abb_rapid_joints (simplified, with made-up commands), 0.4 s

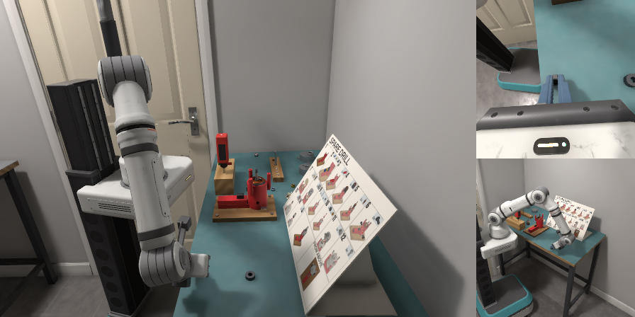R joints 52 51 98 20 73 -166, 374 -286 30, -13 69 -71, 98 18 0, 8. Torso joints 535. Camera 667 -790 564, -28 88 -39, 96 28 -5
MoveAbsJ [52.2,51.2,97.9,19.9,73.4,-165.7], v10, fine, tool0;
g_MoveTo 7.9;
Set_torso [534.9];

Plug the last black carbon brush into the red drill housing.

MoveAbsJ [46.0,37.8,111.6,17.5,55.1,-160.2], v150, fine, tool0;
g_MoveTo 0.0;
